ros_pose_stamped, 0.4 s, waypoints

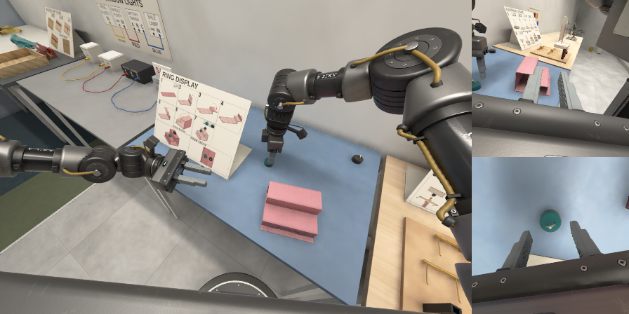R 592 -94 877, 0 0 -100, -100 4 0, 60. L 382 109 1008, -18 -98 -1, -98 18 -5, 26. Base. Camera 127 6 1400, 64 5 -76, 8 -100 0
right_pose: {position: {x: 0.5919, y: -0.0940, z: 0.8775}, orientation: {x: -0.694, y: 0.720, z: 0.002, w: 0.000}}
right_gripper: {position: 0.0603}
left_pose: {position: {x: 0.3824, y: 0.1088, z: 1.0079}, orientation: {x: 0.442, y: -0.555, z: 0.465, w: 0.529}}
left_gripper: {position: 0.0263}
base: {forward: 0.0000, left: 0.0000, turn_left: 0.000}

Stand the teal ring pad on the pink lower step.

right_pose: {position: {x: 0.5914, y: -0.0939, z: 0.8375}, orientation: {x: -0.680, y: 0.733, z: -0.004, w: 0.001}}
right_gripper: {position: 0.0553}
left_pose: {position: {x: 0.3825, y: 0.1078, z: 1.0078}, orientation: {x: 0.442, y: -0.555, z: 0.465, w: 0.529}}
base: {forward: 0.0003, left: 0.0000, turn_left: 0.000}
